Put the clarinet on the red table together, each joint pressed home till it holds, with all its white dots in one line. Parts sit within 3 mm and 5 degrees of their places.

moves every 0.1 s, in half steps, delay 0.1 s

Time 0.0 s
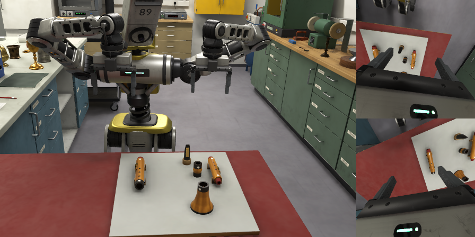C523 R446588511500600500600500499110e382547541 L525594541500600500600500499110e574553592

hold
R500494500 L500494500
R500480500e500482500 L500480500e500482500
R500464500e500464500 L500464500e500464500
R500454500e500454500 L500454500e500454500
R500456500e500456500 L500456500e500456500
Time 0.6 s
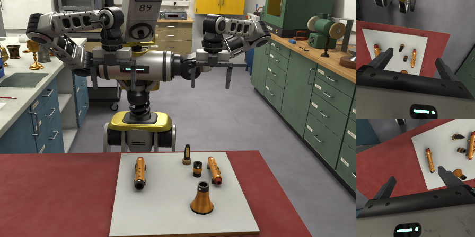C523 R446583511500600500600500499110e382543541 L525589541500600500600500499110e573550592

R500464500e498460499 L500464500e502460501
R500480500e498474499 L500480500e503474499
hold
hold
hold
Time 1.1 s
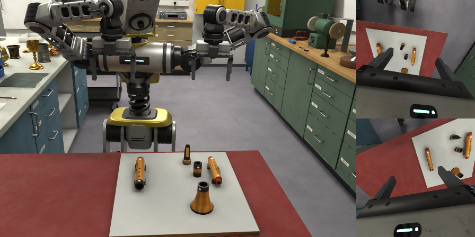C523 R446576511500600500600500499110e382534541 L525582541500600500600500499110e574541592

hold
hold
B500500506
B500500521
R502498501 B500500539
L503500503 B500500552
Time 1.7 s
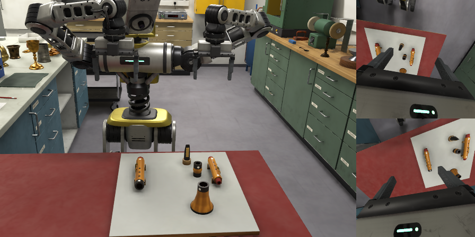C523 R450576511500600500600500503110e383535540 L528582543500600500600500503110e574541595

B500500556
B500500551
B500500538
B500500519
L499500497
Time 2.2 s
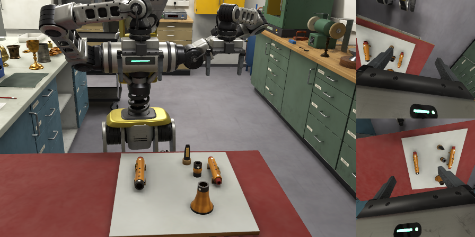C523 R468576512500600500598500520110e398534528 L539582558500600500598500520110e575542617

L498500496
R498500499
hold
hold
hold
L503500499500496500500
